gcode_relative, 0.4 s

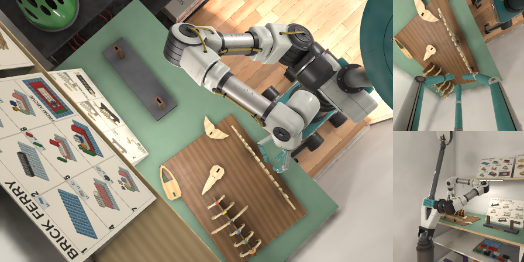R 414 25 209, 35 26 -90, -47 88 7, 23, tips 0 -18 199, 15 9 199, -15 9 199. Base. Camera 624 -103 1468, -8 -9 -99, -73 68 0

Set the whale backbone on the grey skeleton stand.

G91 G1 X5.8 Y5.2 Z-35.6 A-10.4 B5.3 C19.4 S23.9
